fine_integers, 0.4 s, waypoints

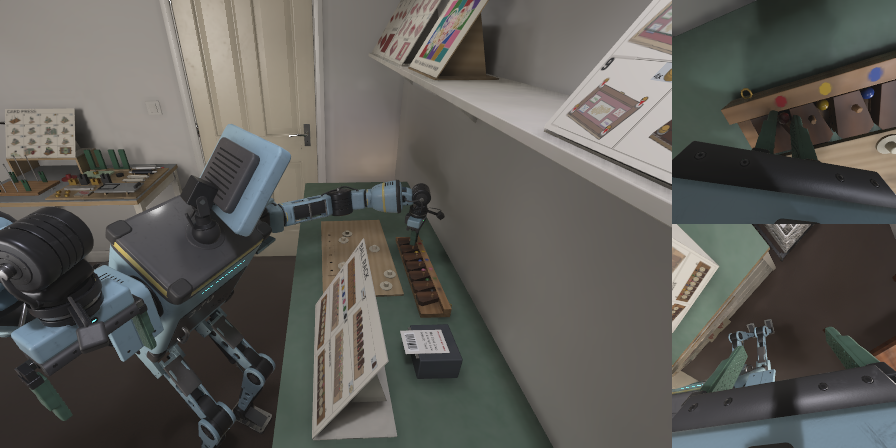R 376 -381 385, 0 0 -100, 0 -100 0, 110. L 540 657 50, -2 0 -100, -2 -100 0, 19. Base. Camera 794 -489 793, -41 76 -51, 88 47 0
37583,-38073,38502,31405,10,16,11000,54014,65736,5044,-31394,244,252,1926,0,0,0

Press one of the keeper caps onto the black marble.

37588,-38046,38459,31416,6,14,11000,54013,65736,5348,-31401,222,265,2872,-26,-101,-1
